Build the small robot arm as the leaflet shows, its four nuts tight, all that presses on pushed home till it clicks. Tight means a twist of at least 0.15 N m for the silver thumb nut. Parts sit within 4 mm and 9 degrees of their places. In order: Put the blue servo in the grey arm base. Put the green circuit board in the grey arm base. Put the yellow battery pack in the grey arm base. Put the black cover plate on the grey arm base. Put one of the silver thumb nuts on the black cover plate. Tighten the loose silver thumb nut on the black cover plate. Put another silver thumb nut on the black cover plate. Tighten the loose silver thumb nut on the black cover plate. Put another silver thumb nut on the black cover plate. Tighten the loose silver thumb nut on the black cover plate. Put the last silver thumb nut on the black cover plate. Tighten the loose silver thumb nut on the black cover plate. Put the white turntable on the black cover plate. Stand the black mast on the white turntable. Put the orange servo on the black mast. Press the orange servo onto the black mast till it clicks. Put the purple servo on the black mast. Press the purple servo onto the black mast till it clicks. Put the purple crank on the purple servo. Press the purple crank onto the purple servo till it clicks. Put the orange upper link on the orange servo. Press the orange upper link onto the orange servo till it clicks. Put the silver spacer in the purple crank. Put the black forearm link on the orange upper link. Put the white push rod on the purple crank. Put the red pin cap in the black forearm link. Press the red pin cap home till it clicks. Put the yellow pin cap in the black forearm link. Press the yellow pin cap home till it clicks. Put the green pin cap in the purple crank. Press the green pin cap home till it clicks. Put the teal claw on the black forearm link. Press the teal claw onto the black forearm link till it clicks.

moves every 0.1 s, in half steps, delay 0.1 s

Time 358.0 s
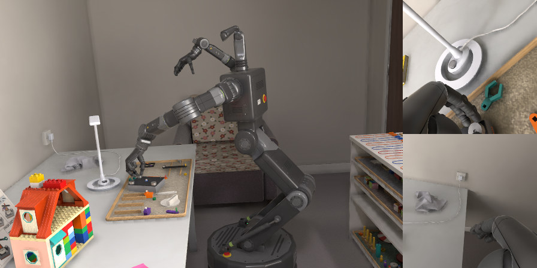C515 R467561867489591460404500528096t515488623i521606624m504606625r487607622l472604602e556562903 L410665703516599497598483492014t516468623i525441626m506437625r490457556l478458551e479581652

Lt499513501i499491499m500495500r500502506l500502505
L501498501t500502501i499498500r500500502l500501504
L501490501t500496500r500500502
L501482501t500494500r500500502l501500502
L500474500
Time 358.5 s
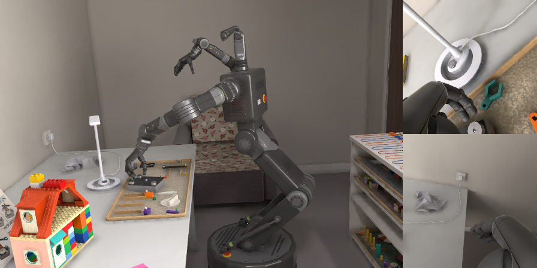C515 R467561867489591460404500528096t515488623i521606624m504606625r487607622l472604602e556562903 L411665703516599497598483492039t515483624i524428625m506429625r490459562l478461556e479581652

L500474500i500501500r500500502l500500502
L501480501r500500502l500500502
L501490501
Lr500500501
hold
